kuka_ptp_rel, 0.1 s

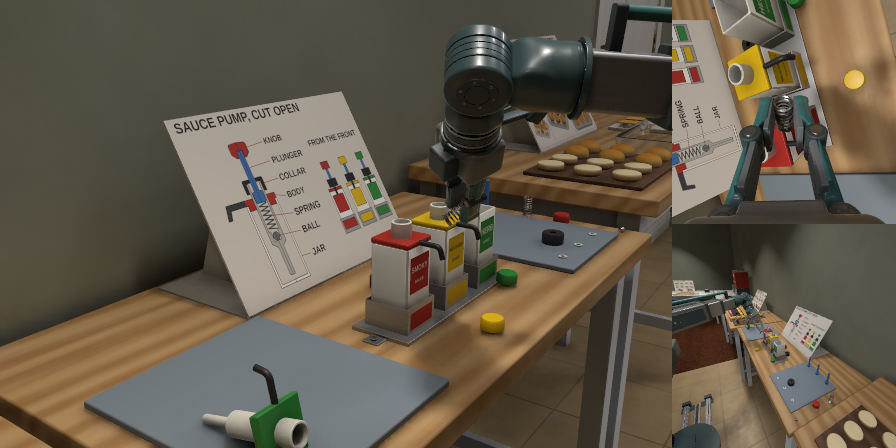R joints -30 94 66 65 -38 -94 -39, 629 176 175, 31 -53 -79, -83 25 -49, 17. Torso joints 639. Base. Camera 225 993 425, 57 -77 -29, -80 -59 -1

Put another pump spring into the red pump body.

PTP_REL {A1 -0.84, A2 -0.49, A3 11.7, A4 11.7, A5 -3.79, A6 -2.10, A7 -8.34}
GRIP(0.0)
